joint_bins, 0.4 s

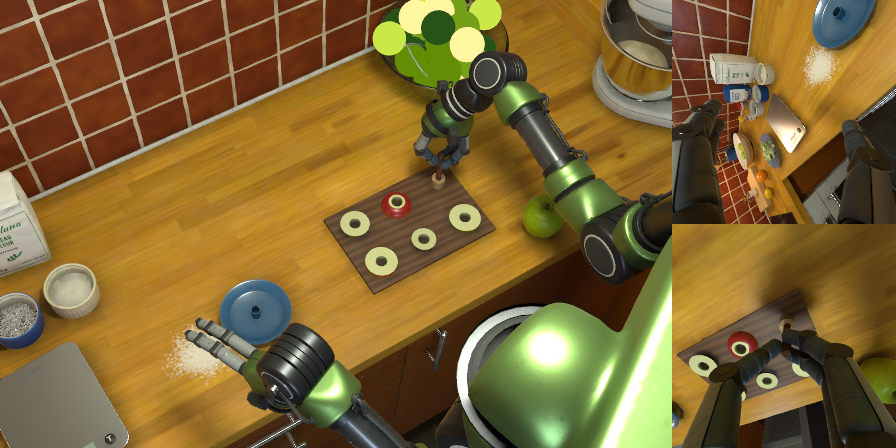R joints 15 12 90 37 -86 113, 564 -276 94, 0 0 -100, -57 -82 -1, 0, tips 0 -10 145, 12 6 146, -12 6 146. L joints 10 -13 133 0 -108 0, 473 292 215, 77 14 -62, -61 -11 -78, 126, tips 0 75 145, 12 -74 147, -12 -74 147. Torso joints 816. Camera 9 536 1443, 37 -36 -85, -69 -73 1

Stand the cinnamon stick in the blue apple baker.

113 130 154 123 115 156 0 128 128 128 128 128 128 128 128 128 128 128 128 128 128 128 255 128 128 128 128 128 128 128 128 128 128
